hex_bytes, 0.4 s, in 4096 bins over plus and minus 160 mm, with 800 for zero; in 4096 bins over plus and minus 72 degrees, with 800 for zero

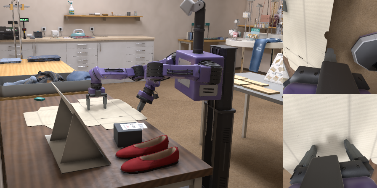R -265 565 1952, 0 100 0, -91 0 -40, 93. L -10 587 1950, -43 88 -19, 81 47 35, 0. Base. Camera 1379, 0 24 97, 100 -2 0

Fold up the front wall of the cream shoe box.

80080080080080080000080769F6AA800800800FFC800800800
